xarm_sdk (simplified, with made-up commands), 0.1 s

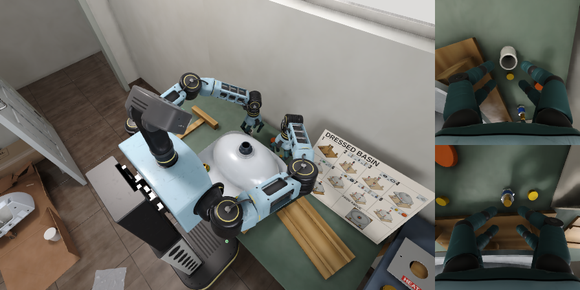R 543 -118 81, -15 1 -99, -7 -100 0, 32, tips 18 -24 131, 19 24 131, -19 24 131, -19 -24 131. L 562 84 82, 0 0 -100, 96 -28 0, 41, tips 19 28 131, 19 -29 131, -19 -28 131, -19 28 131. Base. Camera -43 -388 1013, 35 47 -81, 73 -68 -7
right.set_servo_cartesian([542.5, -117.7, 80.9, 180.0, 8.5, -3.8])
right.set_gripper_position(240)
right.move_thumb(18.1, -23.8, 131.3)
right.move_index(18.6, 24.0, 131.1)
right.move_middle(-18.6, 23.6, 131.2)
right.move_ring(-18.6, -24.1, 130.8)
left.set_servo_cartesian([562.0, 84.5, 81.6, 180.0, 0.1, 73.8])
left.set_gripper_position(311)
left.move_thumb(19.0, 28.5, 131.3)
left.move_index(18.6, -28.6, 131.1)
left.move_middle(-18.6, -28.2, 131.2)
left.move_ring(-18.6, 28.4, 130.9)
base.move(0.0, 0.0, 0.0)

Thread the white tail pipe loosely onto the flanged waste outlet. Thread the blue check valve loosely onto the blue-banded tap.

right.set_servo_cartesian([543.7, -117.8, 74.6, 180.0, 8.1, -3.9])
right.move_index(18.6, 23.8, 131.1)
right.move_middle(-18.6, 23.5, 131.2)
right.move_ring(-18.6, -24.6, 131.1)
left.set_servo_cartesian([562.0, 84.4, 81.8, 180.0, 0.2, 73.7])
left.set_gripper_position(313)
left.move_thumb(18.9, 28.7, 131.4)
left.move_index(18.6, -28.1, 131.3)
left.move_middle(-18.6, -28.7, 131.2)
left.move_ring(-18.6, 29.0, 131.5)
base.move(0.0, -0.1, 0.0)
